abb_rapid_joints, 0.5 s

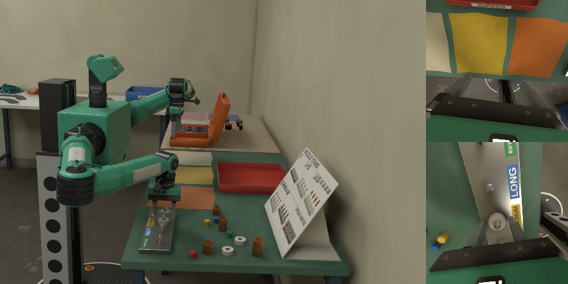R joints 89 72 -92 135 -92 88 -34, 402 -306 41, -1 0 -100, -99 -12 1, 52. L joints 112 50 -78 134 -59 100 -92, 352 181 239, 0 0 -100, 0 -100 0, 110. Torso joints 507. Base. Camera 684 -1715 713, -8 96 -26, 99 10 5
T_ROB_R: MoveAbsJ [88.9,72.1,-92.1,134.7,-92.3,88.1,-34.0], vmax, fine, tool0;
T_ROB_R: g_MoveTo 51.6;
T_ROB_L: MoveAbsJ [112.1,49.9,-78.0,134.0,-59.2,100.0,-91.6], vmax, fine, tool0;
T_ROB_L: g_MoveTo 110.0;
Set_torso [507.4];
Set_base [0.0,0.0,0.0];

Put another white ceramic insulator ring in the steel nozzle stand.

T_ROB_R: MoveAbsJ [93.1,70.6,-87.7,131.1,-85.6,93.5,-36.1], vmax, fine, tool0;
Set_base [0.1,-0.1,0.0];
